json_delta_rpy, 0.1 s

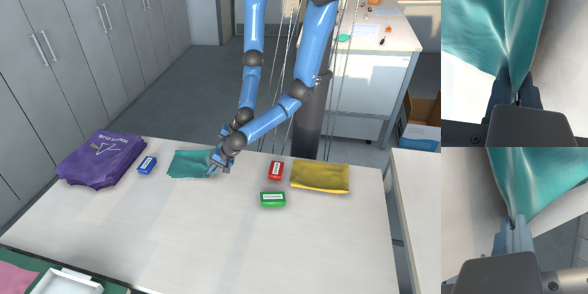R 433 31 845, 47 -33 -82, 67 -47 58, 4. L 526 141 824, 47 -33 -82, -67 47 -57, 12. Base. Camera 823 1029 1713, -29 -72 -63, -90 43 -8

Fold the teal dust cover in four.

{"right": {"grip": 0.20}, "left": {"grip": 0.24}}
